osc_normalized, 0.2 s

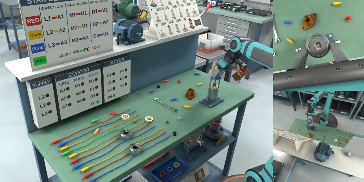R 489 -77 182, 42 3 -91, 6 -100 0, 57. Base. Camera -304 1097 811, 70 -53 -48, -60 -80 2

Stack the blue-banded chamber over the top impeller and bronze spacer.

[0.002, 0.002, -0.169, 0.000, 0.000, 0.000, 0.07, 0.000, 0.000, 0.000]
